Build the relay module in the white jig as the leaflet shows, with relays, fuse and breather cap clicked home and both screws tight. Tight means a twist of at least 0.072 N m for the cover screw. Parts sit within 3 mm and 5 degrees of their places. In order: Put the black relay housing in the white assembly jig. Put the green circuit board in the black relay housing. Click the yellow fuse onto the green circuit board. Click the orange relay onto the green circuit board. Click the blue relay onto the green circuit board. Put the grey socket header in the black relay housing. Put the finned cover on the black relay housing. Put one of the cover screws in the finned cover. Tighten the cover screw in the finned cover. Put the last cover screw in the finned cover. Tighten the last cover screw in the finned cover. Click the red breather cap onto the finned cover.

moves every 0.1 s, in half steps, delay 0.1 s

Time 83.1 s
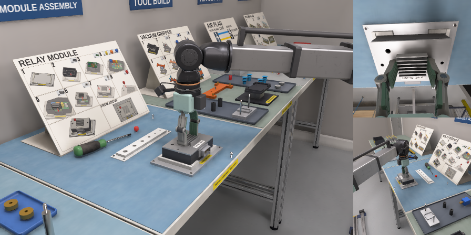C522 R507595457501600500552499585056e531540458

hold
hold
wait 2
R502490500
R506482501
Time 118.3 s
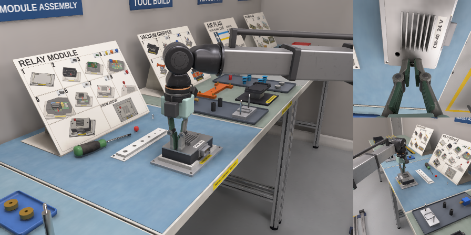C522 R499595445499600499587500450008e524540449

R500500500500664500500
R498500500500666500500
R498500500500666500500
R498500500500664500500
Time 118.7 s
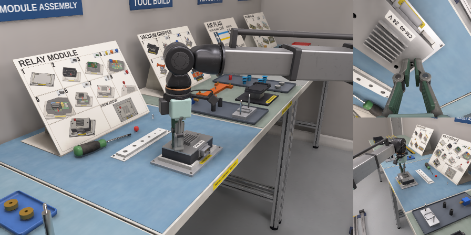C522 R499595445498600500515500401008e525540448

R498500500500664500500
R498500500500664500500
R498500500500664500500
R498500500500664500500
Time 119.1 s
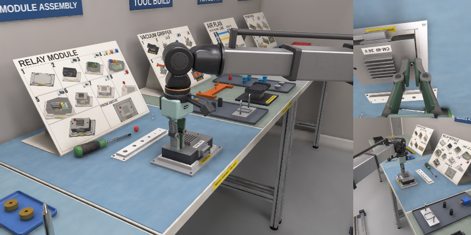C522 R499595445499600501425500434008e524540448

R498500502500664500500
R498500502500666500500
R498500502500666500500
R500500502500666500500
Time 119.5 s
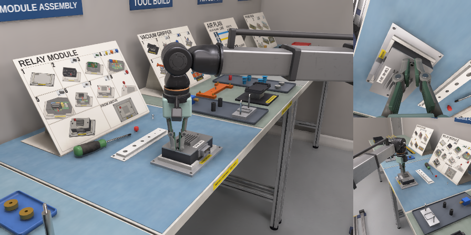C522 R499595445501600501402500518008e523540448

R500500502502664500500
R500500502502656500500
R500500502502614500500
R500500502500568500500
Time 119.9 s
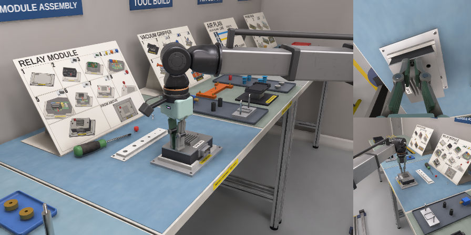C522 R499595445501600500442501582008e523540448

hold
hold
hold
hold
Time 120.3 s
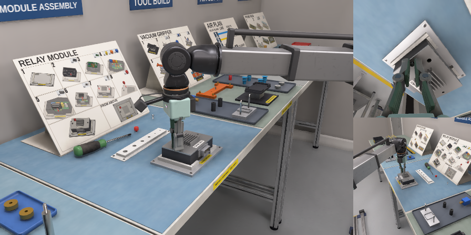C522 R499595445502600500469501595008e523540448

R500500502502492500514
R500500502502476500509
R500500502500436500500
R500500500500392500500
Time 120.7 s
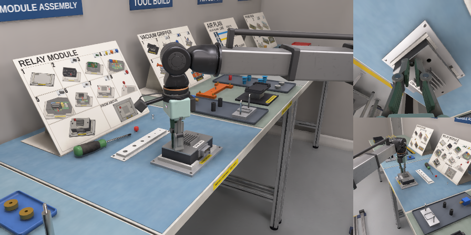C522 R499595445502600501463500593017e523540448

R500500498500360500500
R500500498500344500500
R500500498500338500500
R500500500500336500500
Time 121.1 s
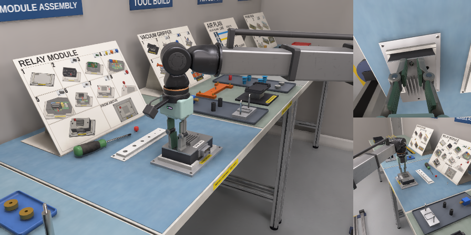C522 R499595445501600501416500554017e523540448

R500500500500336500500
R500500500500336500500
R500500500500336500500
R500500498500336500500
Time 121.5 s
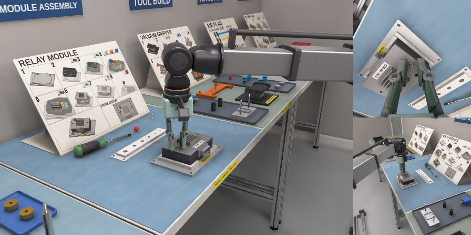C522 R499595445500600502405500468017e524540447

R500500500500336500500
R500500500500336500500
R502500500500334498500
R502500500500334498500
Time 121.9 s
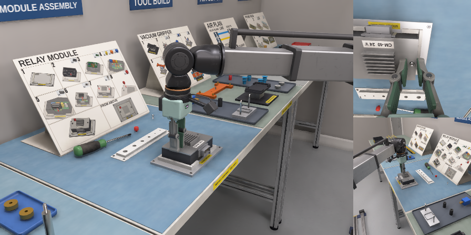C522 R499595445498600500476500403017e525540448

R502500500500334500500
R500500500500336500500
R500500500500336500500
R500500500500336500500
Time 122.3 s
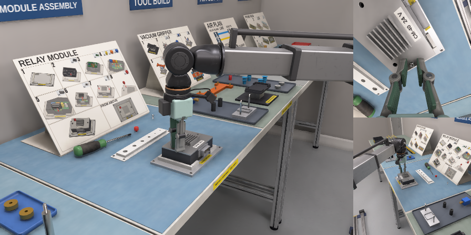C522 R499595445499600499561500421017e525540449

R500500502500336500500
R500500502500336500500
R500500502500336500500
R500500500500334500500
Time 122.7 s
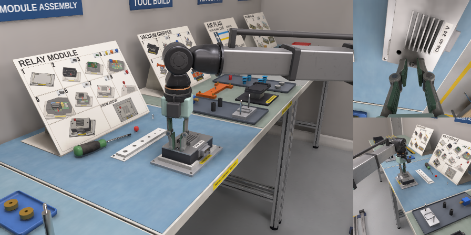C522 R499595445500600499600500498017e524540449

R500500500500334500500
R500500500500336500500
R500502500500336500500
R500502500500344500500
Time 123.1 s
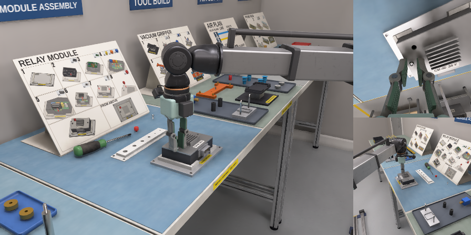C522 R499595445501600499572500569017e523540449

R498500500500384500500
R498500500
hold
hold
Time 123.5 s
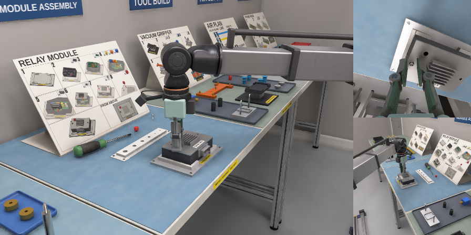C522 R499595445501600500511500599017e523540448

hold
hold
R500500500500506500483
R500500500500520500500
R502500500500562500500
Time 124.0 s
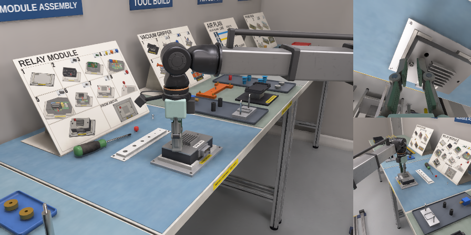C522 R499595445501600500509500600017e523540448

R502500500500606500500
R502500502500640500500
R502500502500656500500
R502500502500662500500
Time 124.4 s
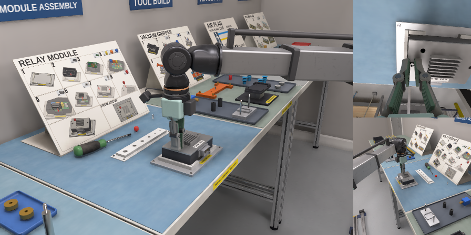C522 R499595445501600499551500586008e523540449

R502500500500664500500
R502500500500664500500
R502500500500666498500
R500500500500666498500
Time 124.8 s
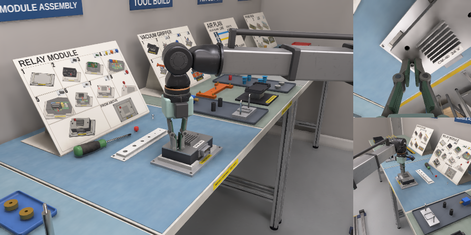C522 R499595445499600499600501504008e524540449

R500500500500666498500
R500500500500664500500
R500500500500664500500
R500500500500664500500
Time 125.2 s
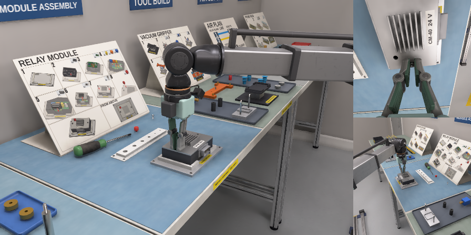C522 R499595445499600499565500424008e525540448

R498500500500664500500
R498500500500664500500
R498500500500664500500
R498500500500666500500
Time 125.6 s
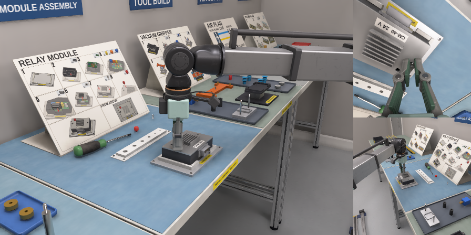C522 R499595445499600500493500400008e525540448

R498500500500666500500
R498500500500664500500
R498500500500664500500
R498500502500664500500
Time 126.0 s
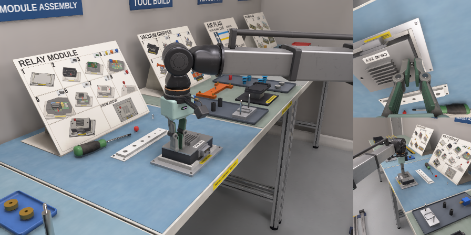C522 R499595445500600501412500453008e524540448

R498500502500664500500
R498500502500664500500
R498500502502666500500
R500500502502666500500
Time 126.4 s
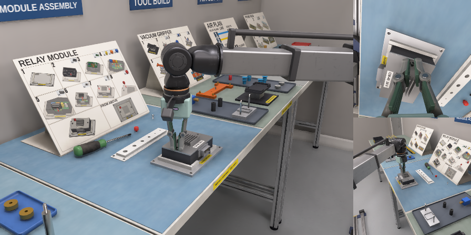C522 R499595445501600501404501528008e523540448

R500500502502658500500
R500500502502614502500
R500500502500566500500
R500500502500528500500
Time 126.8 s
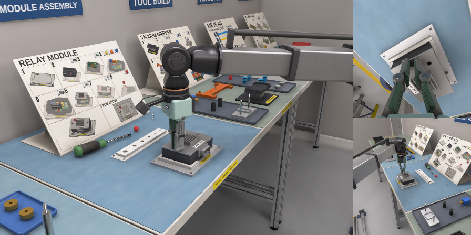C522 R499595445501600500457500590008e523540448

R500500502500510500500
hold
hold
R500500502500492500515
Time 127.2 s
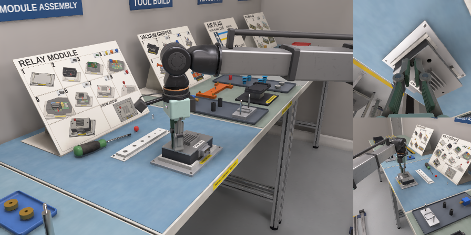C522 R499595445501600500469500595008e523540448

R500500502500478500509
R500500502500438500500
R500502502500394500500
R500502500500362500500
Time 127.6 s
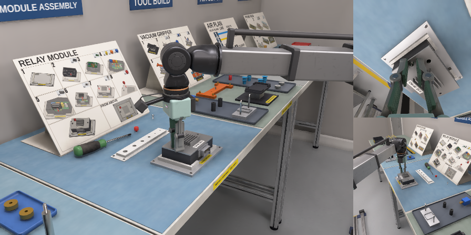C522 R499595445501600500452500588017e523540448

R500502498500346500500
R500502498500342500500
R500502498500340500500
R500502498500340500500
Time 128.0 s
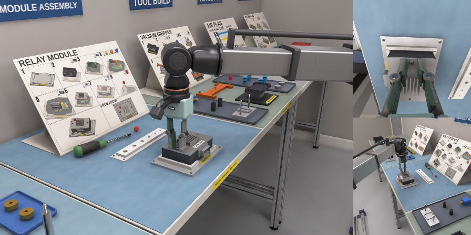C522 R499595445500600501403500525017e524540448

R500502500500338500500
R500502500500338500500
R500502500500338500500
R500502500500340500500
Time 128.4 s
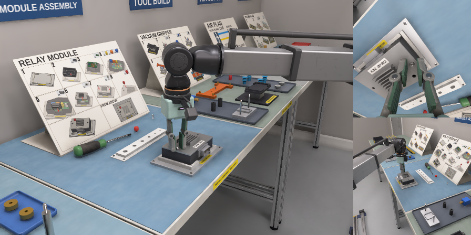C522 R499595445499600501419500442017e524540448

R500502500500340500500
R500502500500338500500
R500502500500338500500
R500502500500338500500
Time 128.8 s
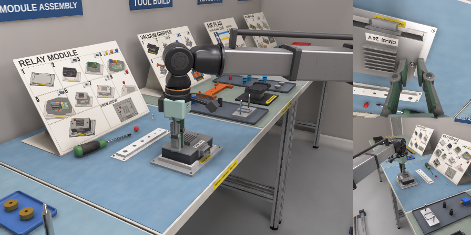C522 R499595445499600500482500402017e524540448

R500504500500340500500
R502504502500340500500
R500504502500338500500
R500504500500338500500
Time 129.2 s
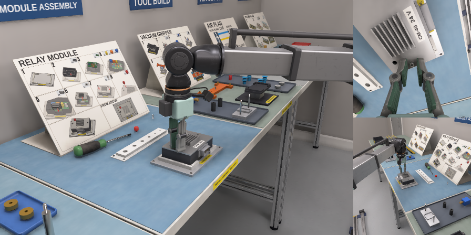C522 R499595445499600499572500430017e524540449

R500504500500338500500
R500504500498338500500
R498504498498338500500
R498504500498338500500
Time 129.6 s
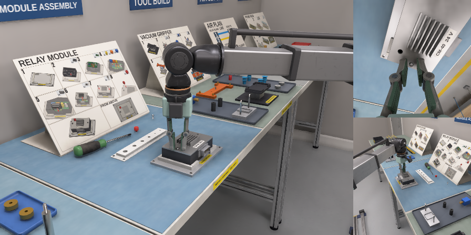C522 R500595445500600499599500511017e524540449

R498504500500338500500
R498504502500338500500
R496504503500348500500
R496504501500388500500
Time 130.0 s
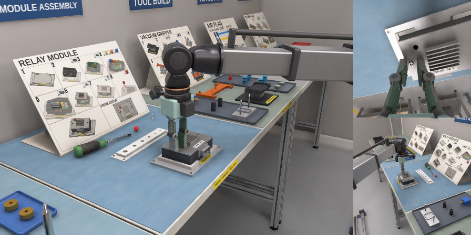C522 R500595445501600499555500584017e524540449

R496504501500434500500
R498504498
hold
hold
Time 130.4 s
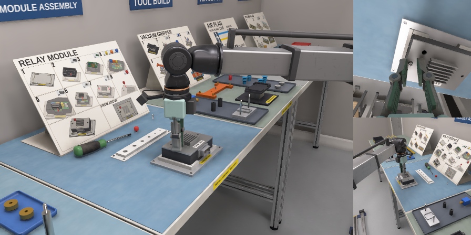C522 R499595445501600500520500598017e523540448

hold
R498504498498508500491
R498504498498522500491
R500502498498562500483
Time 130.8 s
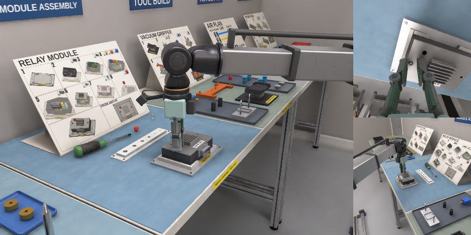C522 R499595445501600500520500598015e523540448

R500502500500606500500
R500502502500640500500
R502502502500656500500
R502502502500660500500
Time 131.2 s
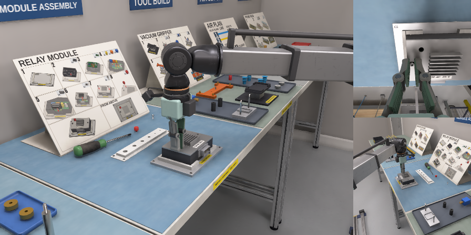C522 R499595445501600499568500573008e524540449

R502502500500662498500
R502502500500662498500
R502502500500664498500
R500502500500664500500
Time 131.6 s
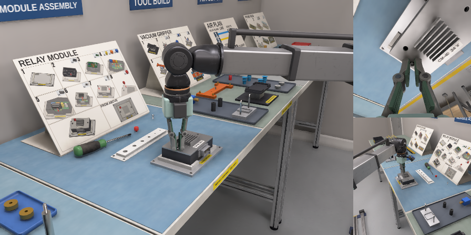C522 R499595445500600498600500496008e524540449

R500502500500664500500
R500502500500664500500
R500502500500664500500
R500502500500662500500
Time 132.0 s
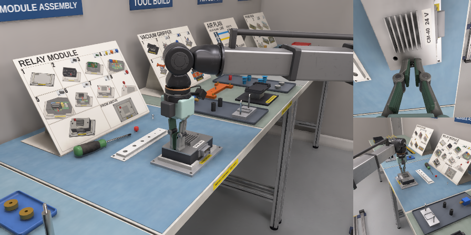C522 R499595445499600499560500420008e525540448

R500502500500662500500
R498502500500662500500
R498502500500662500500
R498502500500662500500
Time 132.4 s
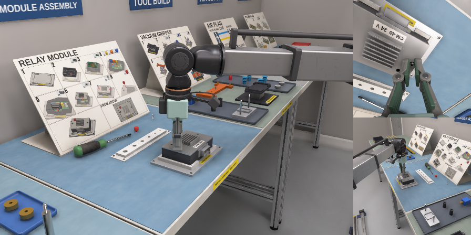C522 R499595445499600500477500403008e524540448

R498502500500662500500
R500502500500662500500
R500502500500662500500
R500502500500662500500
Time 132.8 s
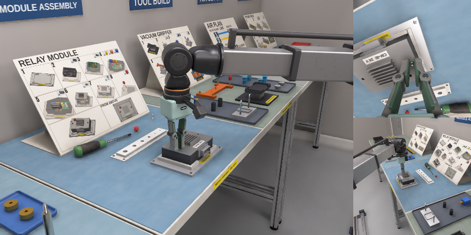C522 R499595445500600501415500447008e524540448

R500502500500662502500
R500502502500662502500
R500502502500662500500
R500502500500662500500
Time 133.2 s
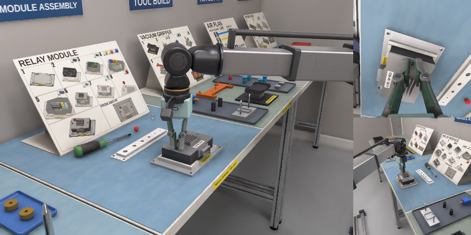C522 R499595445500600501409500541008e523540448

R498502500500654500500
R498502500500612500500
R498502502500564500500
hold
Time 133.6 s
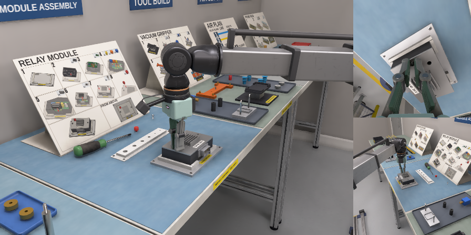C522 R499595445501600500457500590008e523540448

hold
R500502502
hold
R500502502502502500514
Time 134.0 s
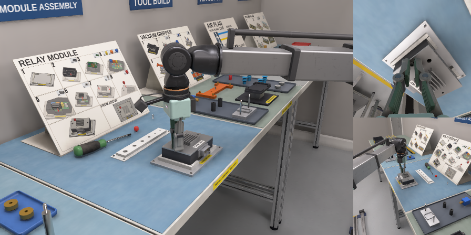C522 R499595445501600500468501595008e523540448

R500502502502500500509
hold
hold
R500504502500500500500
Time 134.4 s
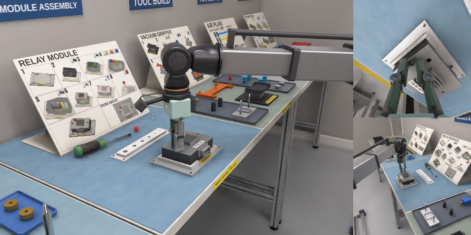C522 R499595445501600500469500595016e523540448

hold
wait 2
R499496504
R498488509500496500500
R494478520500482500500
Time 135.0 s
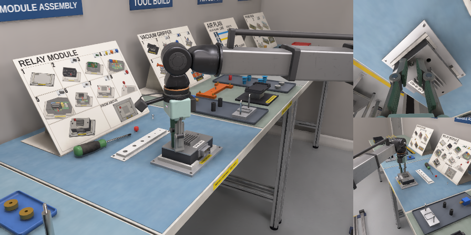C522 R499595445501600500469500595017e523540449

R491470533500466500500
R486472550500442498500
R483478565500420498500
R480486572498402500500
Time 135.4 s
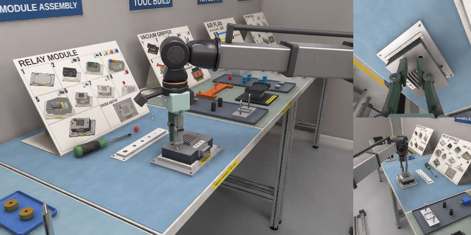C522 R498591451501600500450500587017e521536454

R479492576498390500500
R479496576498382500500
R479496576498378500510
R479498576500378500500
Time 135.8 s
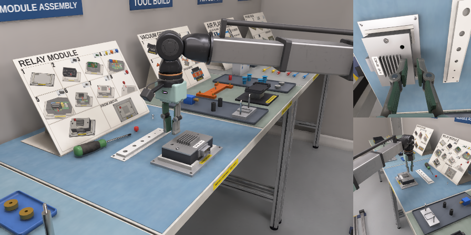C522 R495590461501600500414501552017e519535462

R479498576500378500500
R479500576500378500500
R479500576500376500500
R479500576500376500500
